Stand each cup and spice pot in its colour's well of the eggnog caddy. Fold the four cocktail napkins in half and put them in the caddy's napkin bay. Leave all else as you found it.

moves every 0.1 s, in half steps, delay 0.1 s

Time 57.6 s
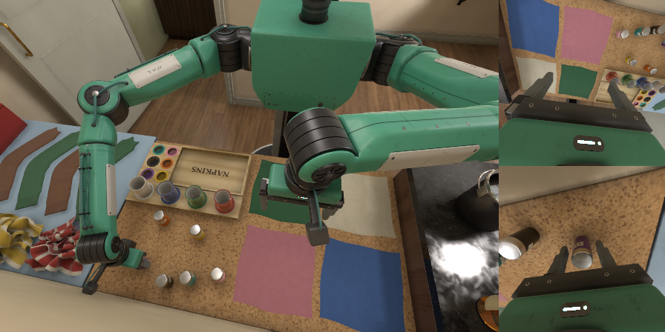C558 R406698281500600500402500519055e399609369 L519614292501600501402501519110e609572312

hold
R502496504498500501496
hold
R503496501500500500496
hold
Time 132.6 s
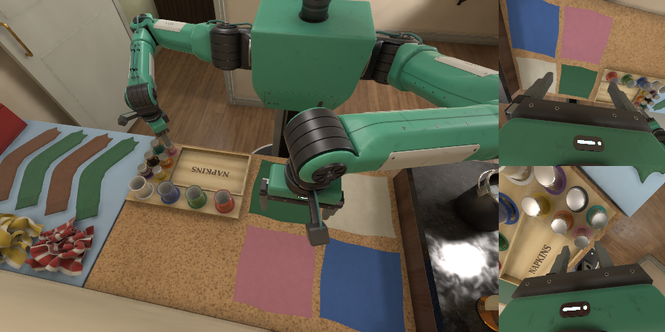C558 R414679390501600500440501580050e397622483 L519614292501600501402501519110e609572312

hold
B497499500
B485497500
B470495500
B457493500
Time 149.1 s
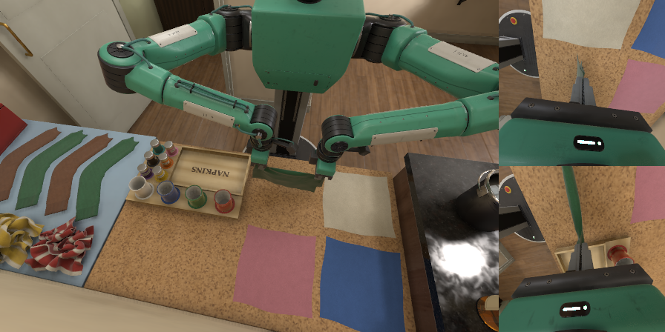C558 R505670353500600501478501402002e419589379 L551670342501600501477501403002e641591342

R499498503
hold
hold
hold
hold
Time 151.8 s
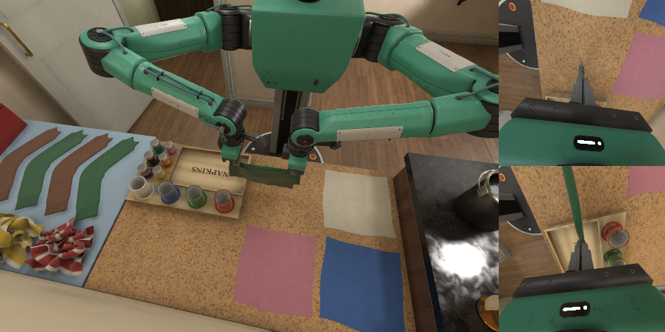C558 R485666354501600501479501402002e403589394 L531665344501600501478501402002e621588336

R430498507 L431498509
R430498507e464504558 L431498509
R431498509501498502500 L431498509500498500500
R431498509 L434498510
R430498507 L434500510
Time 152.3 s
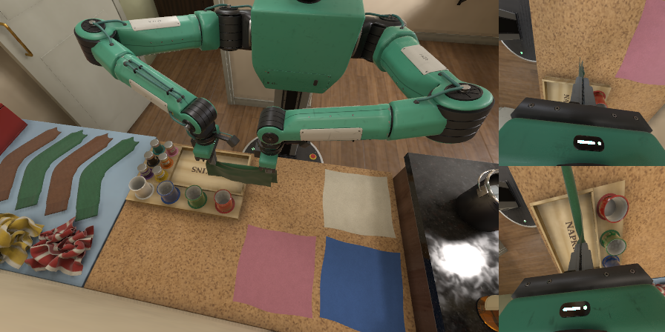C558 R463666356501600501480501402002e392591411 L509665346501600501479502402002e601590334

R430498507 L434500510e432504506
R432498506 L433498508e429502510
R432498506 L433498508498498501500
R431500509499498503500 L434498510
R433498508 L435498509
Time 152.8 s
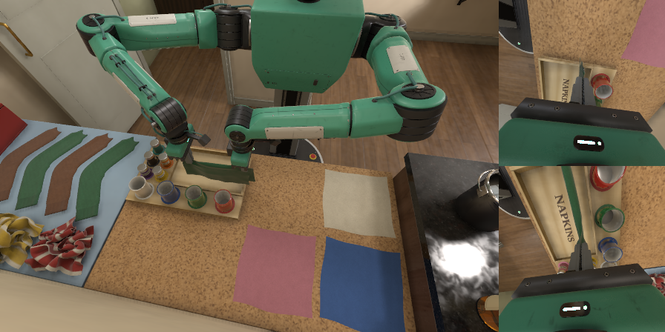C558 R443666358501600501480501402002e385595427 L490666348501600501480501402002e581591337

R441498506 L442498508
R450500507e492504533 L450498507
R462504505 L465504506
R477506502 L478510504
R490516503 L490518503
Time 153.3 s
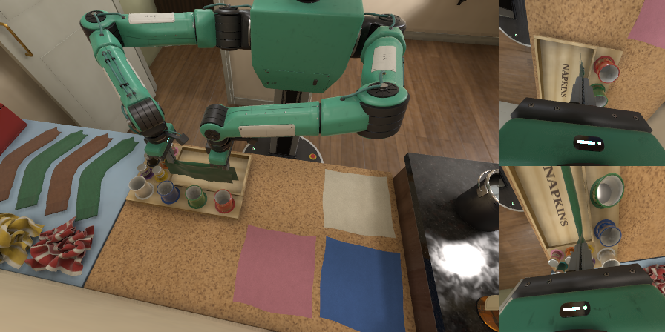C558 R429667359500600501481501402002e382598437 L475666350501600501480501402002e567593341

R496524502 L498524501
R501526502500500500500 L503526501
R504522503 L504522503
R503516501 L504516503
R503510501 L504510503
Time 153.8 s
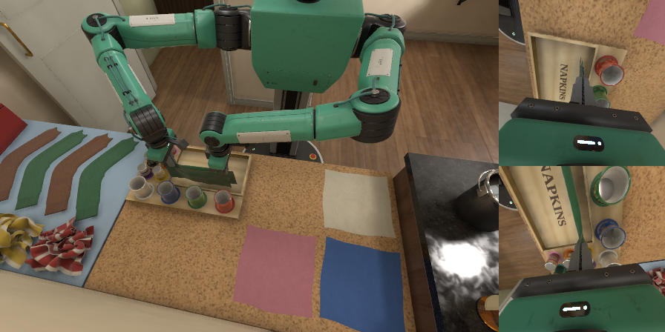C558 R428674359500600501481501402002e382600438 L474673350501600501480501402002e565597341

L503504501
hold
hold
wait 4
R503496501 L505496502
hold
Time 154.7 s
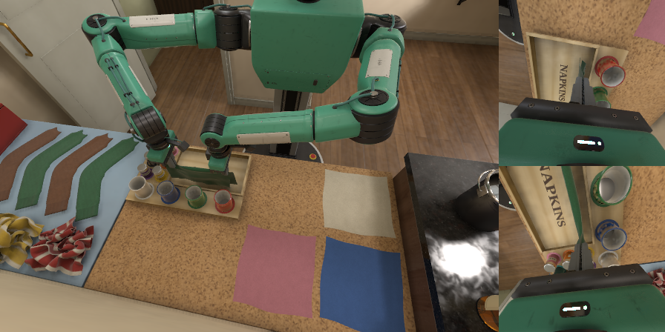C558 R428675359500600501481501402002e382600437 L474674350501600501480501402002e565598341

hold
hold
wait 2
R505504502 L504506500500498500500
R509510500 L505512497
R510514497 L506514495
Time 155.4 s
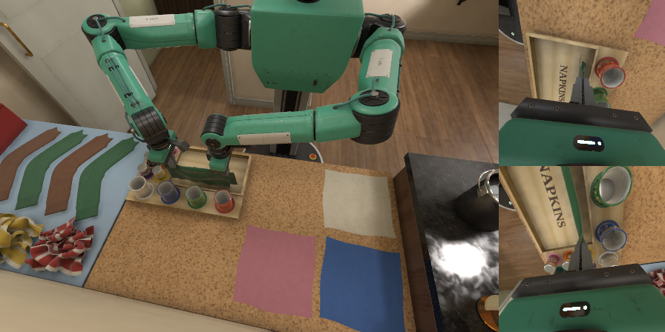C558 R429675359500600501481501402002e382600437 L475675350501600501481501402002e565598341

R508514498 L505514497
R507510501 L505510502498500501500
R505504506496500500500 L505506506496500502500
R503504512494500501500 L505504511495500503500
R503506516492500502500 L503506516492500502500
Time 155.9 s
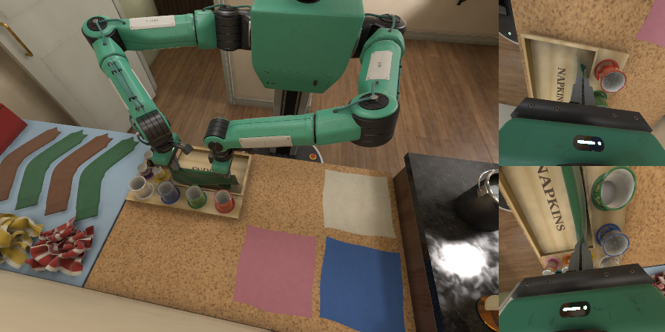C558 R430679359500600499481499402002e382601436 L476678350500600499481499402002e566600340

R505510520490500503500 L505510520490500503500
R507514523488500503500 L505512524488500503500
R508514525486500503500 L506514526486500503500
R506514526486500503500 L506514526486500503500
R506516526486500503500 L508514525486500503500
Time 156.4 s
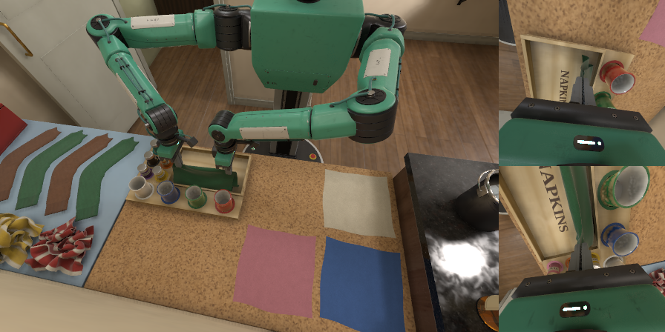C558 R431682364498599488481488403002e381604444 L477682355498599488481488403002e564598341

R506516526484500503500 L508516525486500503500
R505516524485500505500 L506518526484500503500
R505518524485500505500 L505518524484500503500
R507520523484500503500 L506518522484500503500
R507520523484500503500 L507518523484500503500
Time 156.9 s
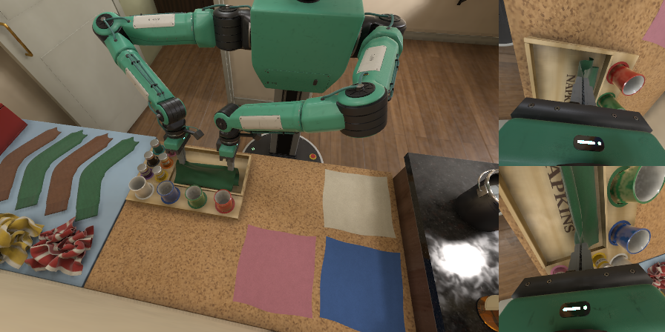C558 R432688371495596474482473405002e380608454 L478687362495596474482473405002e560596343

R504518522484500503500 L507518523484500503500
R504518522482500504500 L507520523484500503500e473514513
R506520522482500504500 L506520522482500504500e479532508
R506520522482500504500 L506520522482500504500e486550503
R505520520484500503500e502504523 L507520519484500503500e488554503
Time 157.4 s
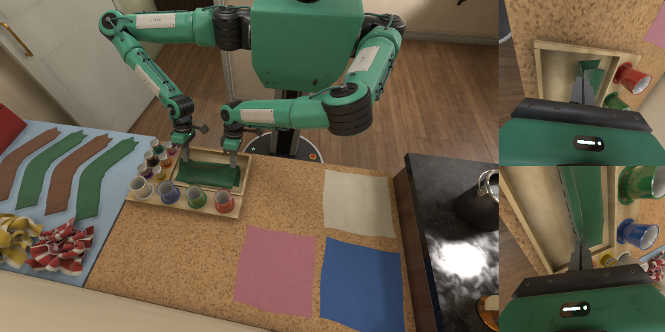C558 R433694377492591459482458411002e380610464 L479693368492591458483458411002e554598346

R504520518486500503500 L506520517486500503500e488552503
R505518515488500503500e501506511 L506518517487500502500e489546505
R504512513490500503500e502504508 L504514513489500501500e490534507
R503508510493500503500 L503510507492500502500e494530505
R503504505496500502500 L503504505e499528503
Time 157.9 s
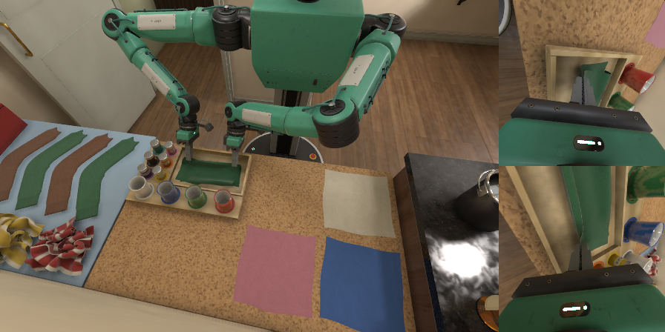C558 R434699381490585448483447417002e381611469 L480698372490585448483447417002e551611347

hold
L503500501
R501498502
hold
hold
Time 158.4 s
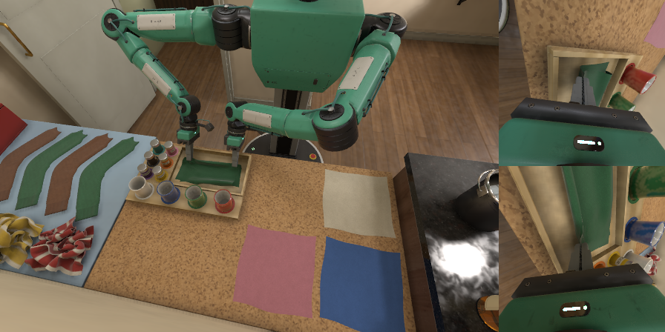C558 R434699381490585448483447417002e381611468 L480699372490584447484446417002e551614347

R502494499 L502494499502500499500e504508498
R500488496504498500500 L501488497504500498500e513518494
R498478492513500498500 L500478496510500497500e525524488
R497470490519500498500 L500468491518500496500
R499462485524500495500e499498480 L499460485524500495500
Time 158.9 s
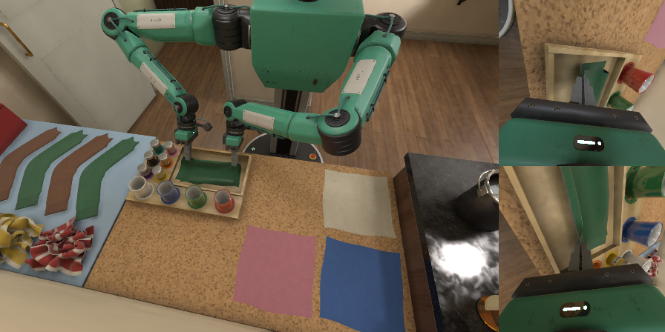C558 R434696380491588453483452414002e381611468 L479695371492588452483452414002e555617346

R499452480528500493500e499498470 L498454479529500495500
R499450476530500494500e497492453 L499452474530500494500
R498452472530500494500e497488439 L497452470530500494500
R498456468530500494500e497486435 L495456467529500495500
R496456464526500494500e501486433 L493458463527500496500
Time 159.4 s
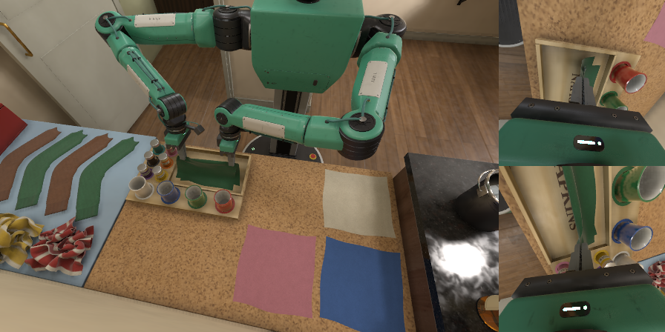C558 R433685374495597476482475405002e380609458 L478684365496597476481476405002e564615341

R497460462522502496500 L494462461522500496500
R496466460520502495500 L495466458518500496500
R494470456516500497500 L494470456514500497500
R494474456511500499500 L492474457511500499500
R495480462506500499500 L495482462506500499500
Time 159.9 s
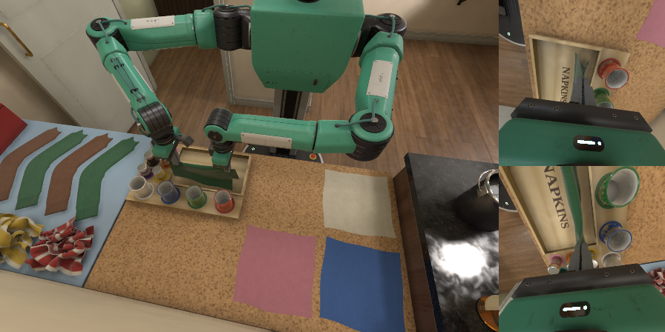C558 R430675361500600498481498402002e381605441 L476674352500600498481498402002e568613339

R495484471 L496486469
R498490481 L497490479500500500500
R499494489500500500500 L499494489
R500496496 L503496496500500500500
R502498499
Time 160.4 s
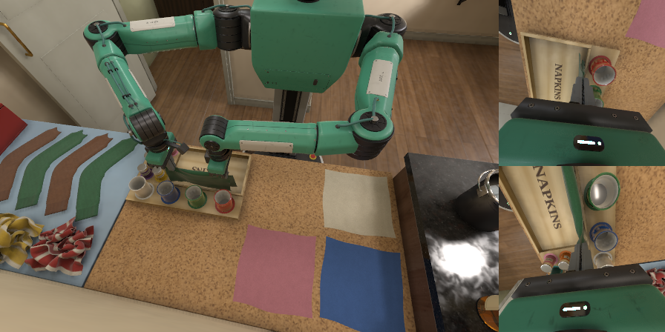C558 R429672354500600500481500402002e382604434 L474672345501600500480500402002e567612339

R503498501 L503498501
hold
hold
hold
hold
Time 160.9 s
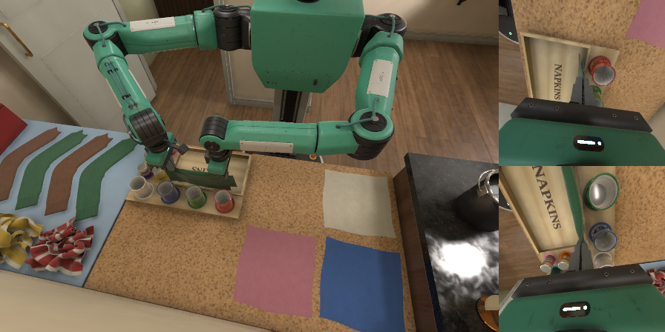C558 R429672354500600500481500402002e382604434 L474672345501600500481500402002e567612339

hold
hold
hold
hold
hold
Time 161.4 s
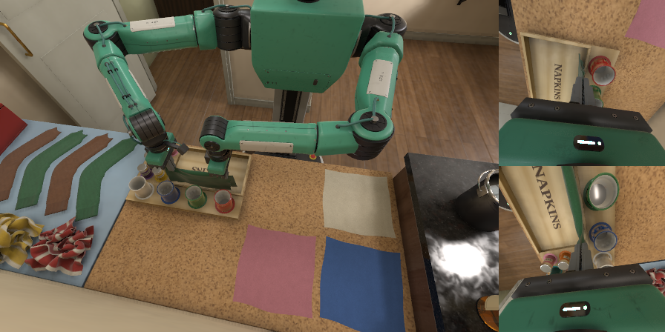C558 R429672354500600500481500402002e382604434 L474672345501600500481500402002e567612339

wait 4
R504500505502500499500 L504500503
R505504506 L505504506502500499500
R508508512 L506508513
R509510518 L509512518
R509512527 L510512526
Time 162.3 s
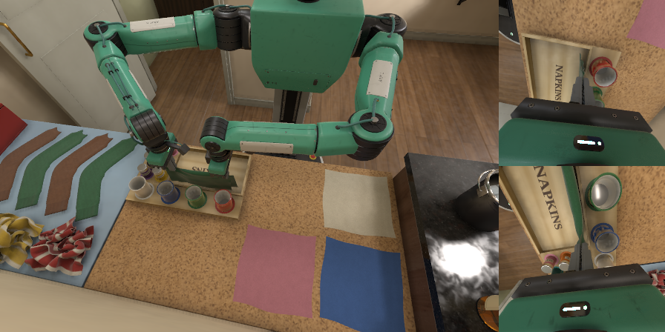C558 R430674355501600501481501402002e382604434 L475673346501600501481501402002e567613339

R509512533 L509510533
R511510537498500501500 L509510538496500502500
R509510538495500503500 L509512538495500503500
R509512536490500503500 L509514538492500502500
R508516534487500502500 L509516536487500502500
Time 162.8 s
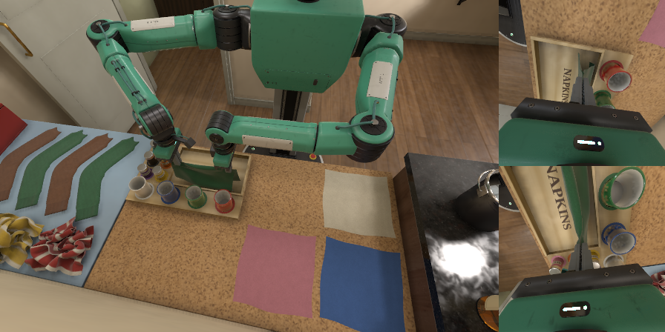C558 R432677364500600499481499402002e381606441 L477677355500600498480498402002e569615339

R508520534484500503500 L508518534484500503500
R507522532482500504500 L507520532482500504500
R508522530480500505500 L508522530480500505500
R507526528480500505500 L509526527479500503500
R507528528478500506500 L509528527478500504500
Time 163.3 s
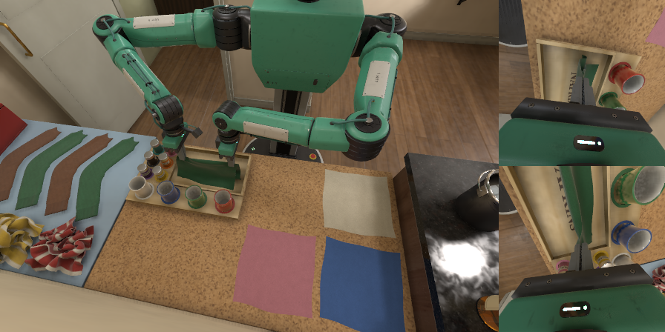C558 R433683372497599483481483403002e380609454 L479682364497598483481482403002e566614340

R506528526476500505500 L506528526478500504500
R505530524478500504500 L505530524478500504500
R504530522478500504500 L507530523478500504500
R505532520478500506500 L506530522478500504500
R504530518478500506500 L505530520478500506500
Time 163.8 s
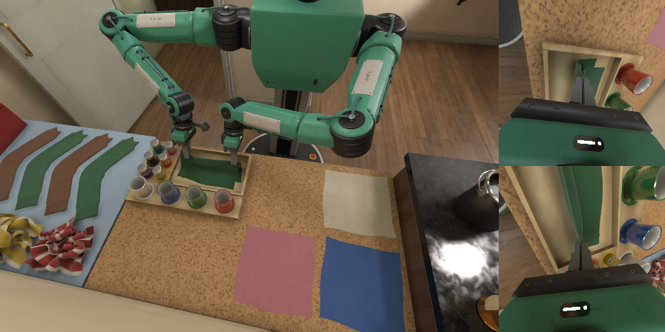C558 R435692379493593463482462409002e380611466 L480691370493592462482461410002e559615343

R503526514480500505500 L504528513482500504500
R503520512484500503500 L505522511486500503500
R504512509490500503500 L504512509489500501500
R503506505494500501500 L503506507494500501500
R502502504
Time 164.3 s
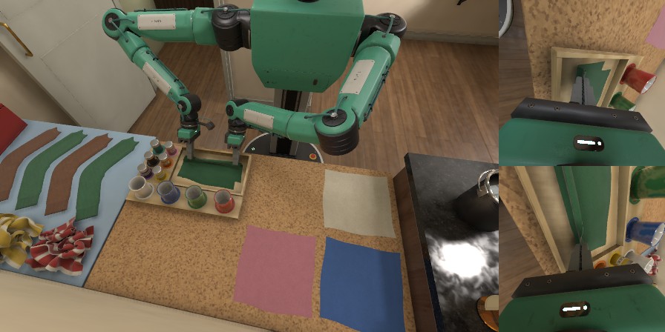C558 R435698383490586449483448416002e381611469 L481698373491585449483448416002e553618347

L503500501
R503498501
hold
hold
R502494499501500502500 L502494499
R500488496504500500500 L500488496504502500500
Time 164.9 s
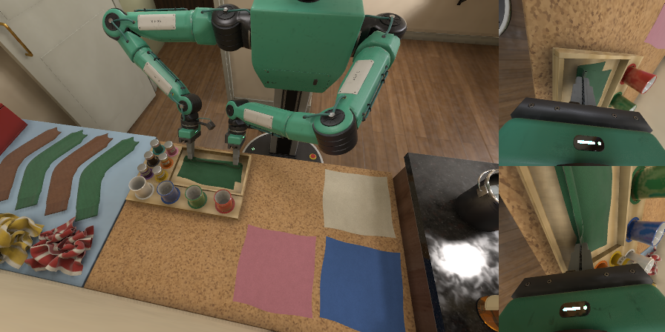C558 R435699383490585448484447417002e381611470 L481698374490584447483447417002e552618347

R499478489511500499500 L500478491511502499500
R497470486516502497500 L499470485516500497500
R498462479524502495500 L497462479522500496500
R497456475529502495500 L495456471529502495500
R498454468530502494500 L494454465532502493500
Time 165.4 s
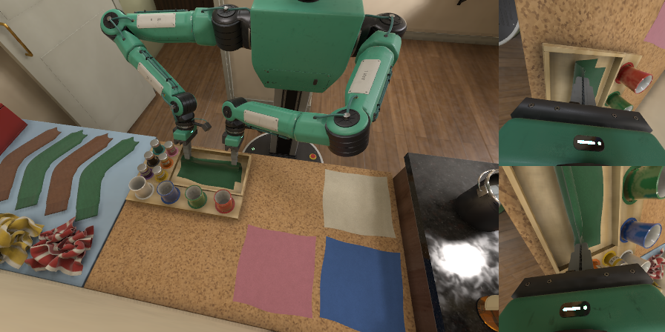C558 R434692378492592462482461410002e381611466 L480691370492592461481460410002e558615344

R499456465531502491500e494486434 L494456461532502493500
R497460462531502491500e498480428 L493460459530502494500e518496491
R496462460528502493500 L493464454526502494500e522506491
R495468458524502495500 L492470453522502496500
R495476458520502495500 L492476453521502497500
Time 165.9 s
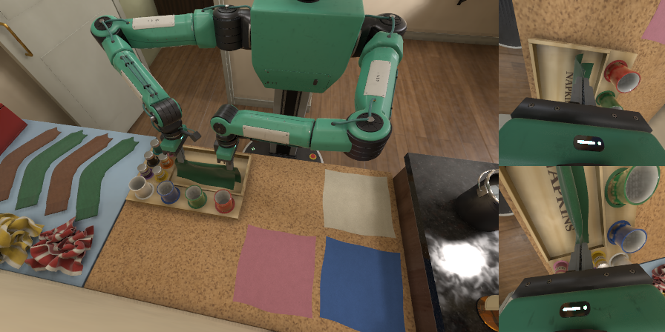C558 R432681368497599489479489403002e380608449 L477680358498599489478488403002e567613340

R495484462515504495500 L493484459514502497500
R497490470510504497500 L497492466510502497500
R499494480506502499500e508490465 L498494477505502497500
R498496487 L498496487502502499500
R500496496 L500496496
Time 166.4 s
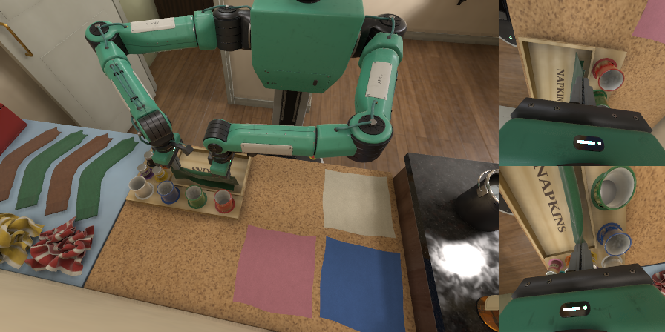C558 R431678359500600501476501403002e382605436 L475677348501600500476500403002e568615339

hold
hold
hold
hold
hold
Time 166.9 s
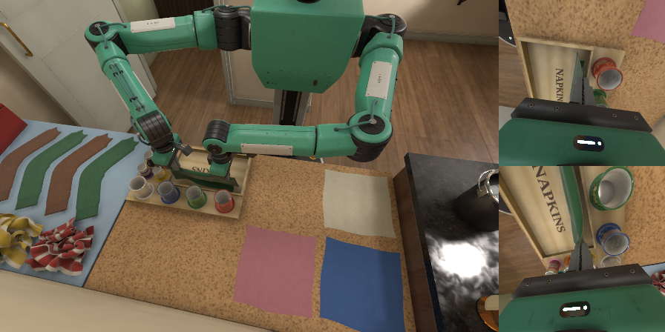C558 R431678358500600500476500403002e382605436 L475677347501600500476500403002e568614339

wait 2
R502500504 L504502505
R503502507 L504504509
R506506513 L506506513498498501500
R506510517498498501500 L507510519496498502500
R506512522494496501500 L509514527494498501500
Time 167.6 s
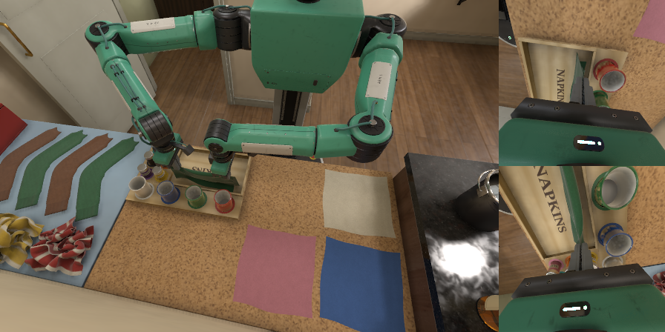C558 R431680360500600500477500403002e382605436 L476679349500600499476499403002e568615339

R506514526490496503500 L509516531490496503500
R506516530487496504500 L508516534487496504500
R506518530484498503500 L509516533484498503500
R508518530482498504500 L510516535484498503500
R507518528482496504500 L509516536482496504500
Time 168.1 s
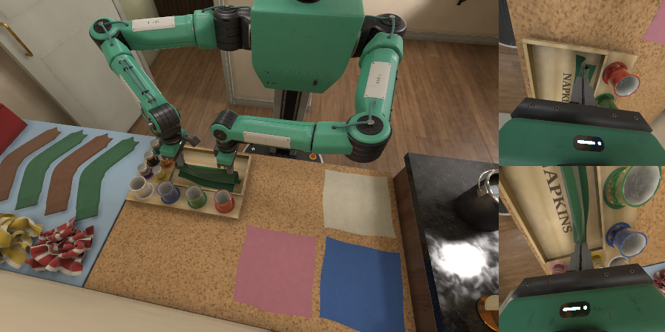C558 R432685367498599488480488403002e380608446 L478684357498599487479487403002e568615339

R507518528480496505500 L508516534482496504500
R507518528479496503500 L508516534479496503500
R507520528479496503500 L509518533479496503500
R506522526480496505500 L509518533479496503500
R506522526480496505500 L509520531479496503500
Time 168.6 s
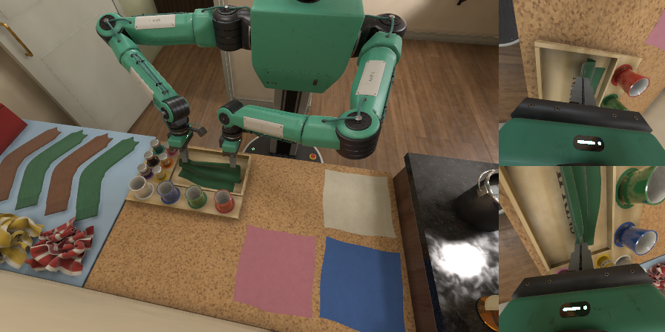C558 R434690374495595469484469406002e380610459 L480689367495595469484468407002e563615341

R506522526479496503500 L508520534481496502500
R505522524481496502500 L508518534483496502500
R505520524484494503500 L509516531484494503500
R506516522488494503500 L507514528487496502500
R506514517490496503500 L507510523491496500500
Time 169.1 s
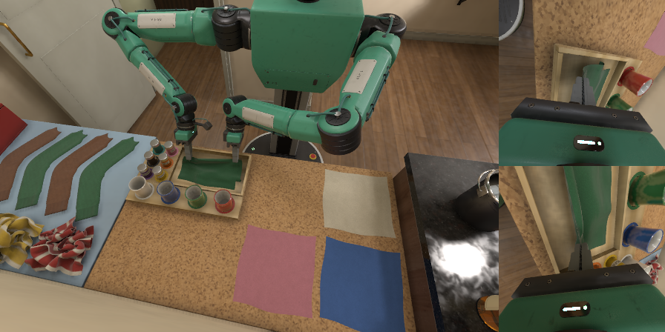C558 R435697381495588453489453412002e381611469 L481695375494588453489452413002e554616346

R505508511494498501500 L505506515494496501500
R503504507 L504504509
R502500504498500501500 L503500505498500501500
hold
L503498501
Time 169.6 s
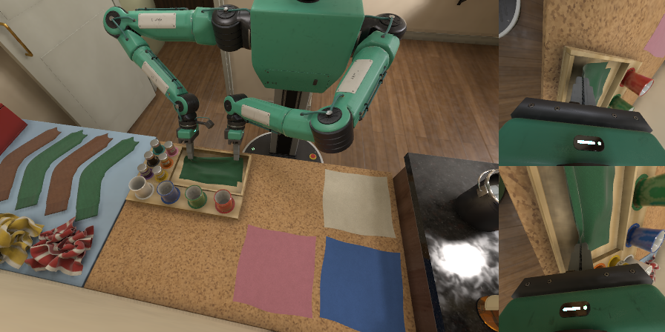C558 R436699383495586450491450414002e381611472 L482696378495586449490449415002e550617348

hold
hold
R501498502500500500520 L503498501500500500520
hold
R503498501
hold
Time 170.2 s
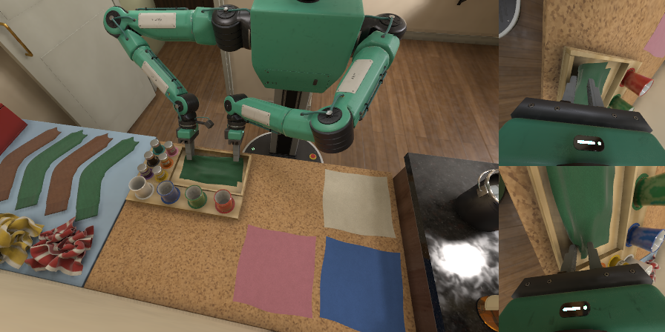C558 R435699383495586450490449414022e381611472 L482696378495586449490449415022e550617348

hold
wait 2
R502496504502500499500 L502496504502500499500
R503492505504500500500 L503494505504500500500
R503488507508500498500 L503488507508500498500
R503484507512500497500 L503484510513500498500
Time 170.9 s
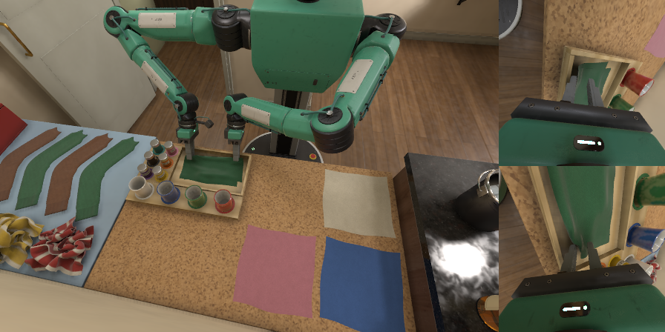C558 R435698383495587451490451413022e381611472 L482696378495587450490450414022e551617348

R503480510514500497500 L503480510514500497500
R503480512514500497500 L503480512516500497500
R503480507514502497500 L502480508514500497500
R503478501514502497500 L501480502514502497500
R501474497517502498500 L500474496517504498500
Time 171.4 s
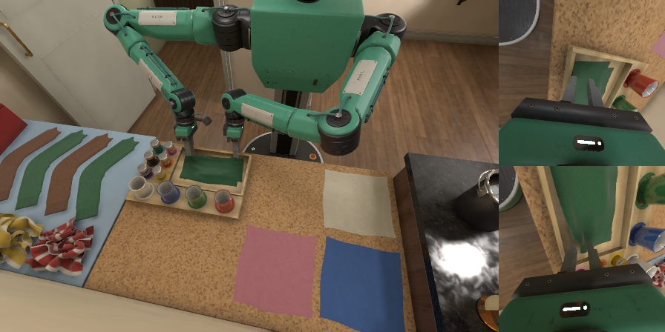C558 R436694385497593463489462408022e381610473 L482691381497593463489462408022e554617346

R501466493519504498500 L499468489519504498500
R501456488522506496500 L500460487523506498500
R500452487525506497500 L500456487528506498500
R500466491519504498500 L500468491519504498500
hold
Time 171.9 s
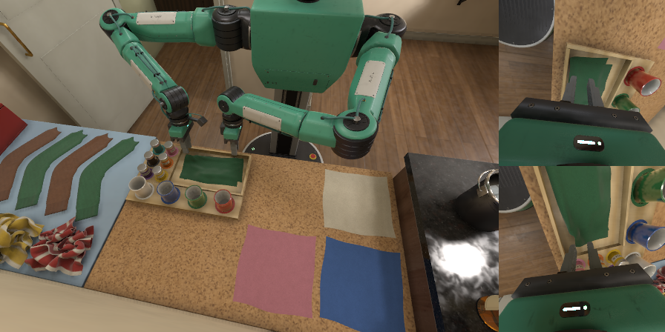C558 R435684383499598482485482403022e380610465 L481682378499598483484483403022e562616342

L501498502500500500500
hold
hold
hold
L503500501
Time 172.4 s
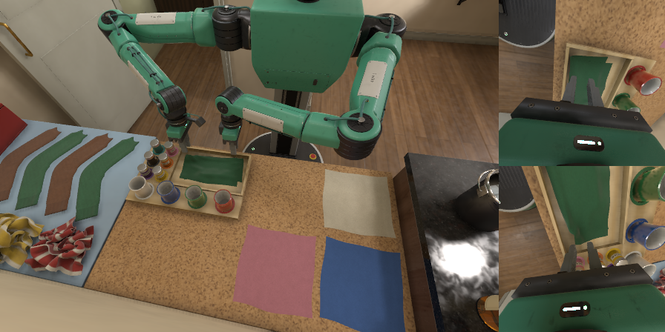C558 R435683383499599485484485402022e380610463 L481680377499599486483486403022e563616341

R504498500 L503500501
hold
R503498501 L503500501
hold
hold
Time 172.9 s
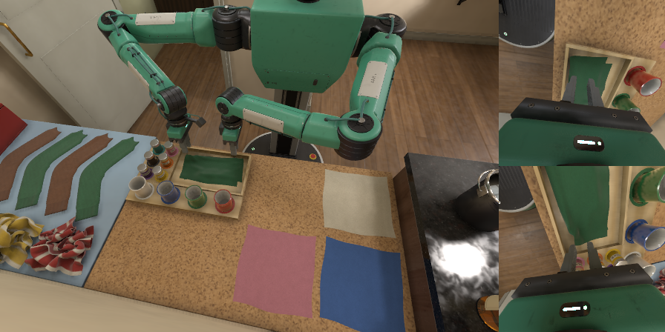C558 R435683382499599485484485402022e380610463 L481681377499599486483486403022e563616341

R504480489511502499523 L505480488511502499523
R508462476521504497500e498486436 L509466473519504498500e516498492
R518460460521504497500 L517468456519504498500
R526470452515504499500 L526476448515504499500
R535482443509502500500 L534484437509502500500
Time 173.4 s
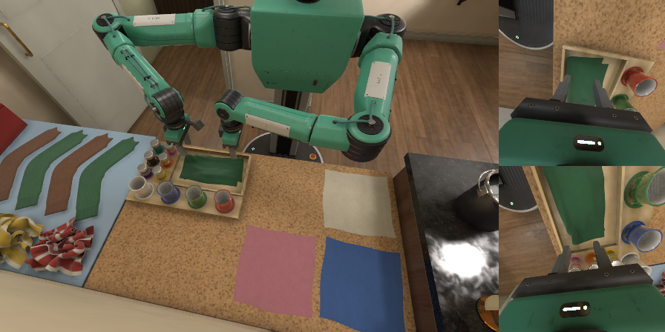C558 R436677377500600496482496402045e380607452 L483676371500600496481496402045e569615339

R541490433504500498500 L541492429
R543494428 L544498425
R546496424 L545498423
R547498424 L547498422
R547498424e534492410 L547498422
